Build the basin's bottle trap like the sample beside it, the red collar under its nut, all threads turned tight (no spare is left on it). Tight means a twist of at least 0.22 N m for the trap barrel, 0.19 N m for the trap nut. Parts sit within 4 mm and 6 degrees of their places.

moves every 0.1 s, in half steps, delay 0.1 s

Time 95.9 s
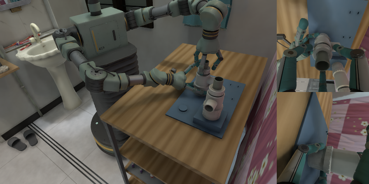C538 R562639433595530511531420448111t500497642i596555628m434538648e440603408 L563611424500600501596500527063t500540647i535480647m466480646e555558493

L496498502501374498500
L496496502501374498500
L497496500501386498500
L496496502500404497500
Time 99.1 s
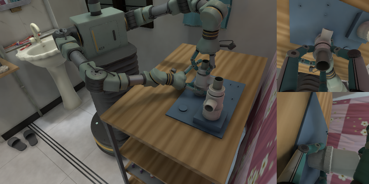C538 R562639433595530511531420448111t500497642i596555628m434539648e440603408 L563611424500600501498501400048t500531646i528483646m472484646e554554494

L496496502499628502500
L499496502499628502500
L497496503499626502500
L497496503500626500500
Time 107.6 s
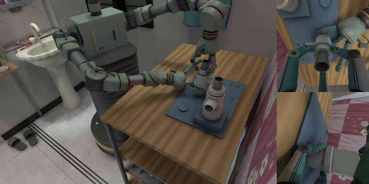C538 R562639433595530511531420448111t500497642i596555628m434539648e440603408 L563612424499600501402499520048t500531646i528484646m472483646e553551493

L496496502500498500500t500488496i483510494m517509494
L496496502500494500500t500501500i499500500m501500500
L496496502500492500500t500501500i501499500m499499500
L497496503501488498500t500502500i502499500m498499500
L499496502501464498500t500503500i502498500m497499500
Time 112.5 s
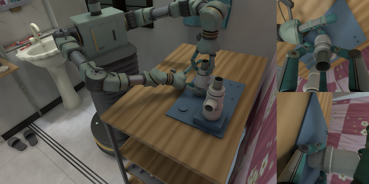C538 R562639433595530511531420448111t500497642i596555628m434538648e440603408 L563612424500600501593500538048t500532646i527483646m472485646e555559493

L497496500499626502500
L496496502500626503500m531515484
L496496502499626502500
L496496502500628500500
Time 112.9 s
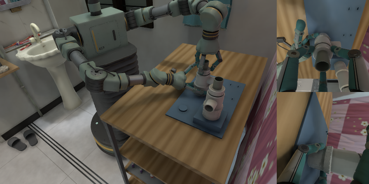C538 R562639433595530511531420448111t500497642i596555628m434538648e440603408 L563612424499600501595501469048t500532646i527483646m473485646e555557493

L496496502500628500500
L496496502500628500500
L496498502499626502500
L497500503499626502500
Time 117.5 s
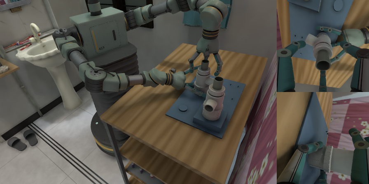C538 R560638433595530511531420448111t500492647i571541646m414550638e437603406 L563609424499600501401499484103t500559646i551470647m448470647e552550493

R428466498 L494400500
R420448497t500501499 L496388502
R416434496 L495388503
R423432497 L495402503
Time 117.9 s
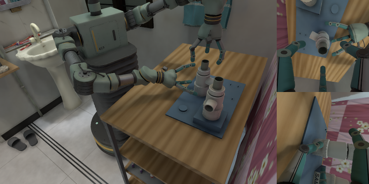C538 R546632432595530510531420448110t500493646i571541646m414550638e426597398 L563591424499600501401500484103t500559646i551470647m448470647e545540491

R440442498 L496424502
R466464500 L496458502
R486484501
hold
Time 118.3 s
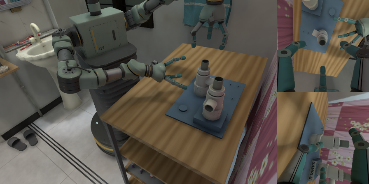C538 R537623431595530510531420448109t500494646i571541646m414550638e419591394 L562579424499600501401500484103t500559646i552470647m448470647e540536488

hold
L496498502
hold
hold
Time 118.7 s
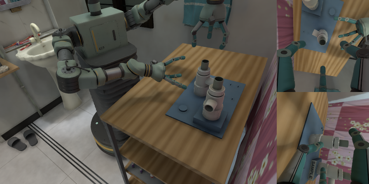C538 R537623432595530511531420448109t500494646i571541646m414550638e419591394 L563579424499600501401500484103t500559646i552470647m448470647e540536488

hold
hold
hold
hold
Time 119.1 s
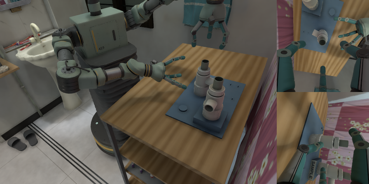C538 R537623432595530511531420448109t500494646i571541646m414550638e419591394 L563579423499600501401500484103t500559646i552470647m448470647e540536488

hold
hold
hold
hold
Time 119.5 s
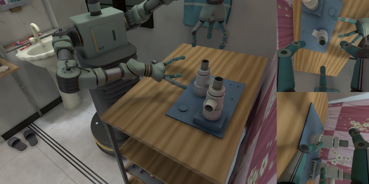C538 R537623432595530511531420448109t500494646i571541646m414550638e419591394 L563579423499600501401500484103t500559646i552470647m448470647e540536488

done
